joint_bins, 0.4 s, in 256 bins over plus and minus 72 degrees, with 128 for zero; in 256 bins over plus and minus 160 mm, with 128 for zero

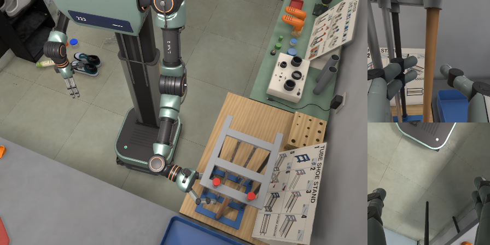R joints -53 11 130 7 -76 -23, 135 -262 184, 0 1 -100, 87 49 0, 126, tips 0 -75 146, 12 74 147, -12 74 147. L joints 17 7 59 92 73 15, 544 525 331, 24 97 0, 97 -24 0, 34, tips 0 26 146, 12 -25 147, -12 -25 146. Torso joints 943. Base. Camera 817 481 1334, -46 -12 -88, -25 97 0

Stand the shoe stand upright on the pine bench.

128 128 128 128 128 128 255 128 128 128 128 128 128 128 128 128 132 133 121 131 125 131 68 128 128 128 128 128 128 128 128 128 128 128 128 128
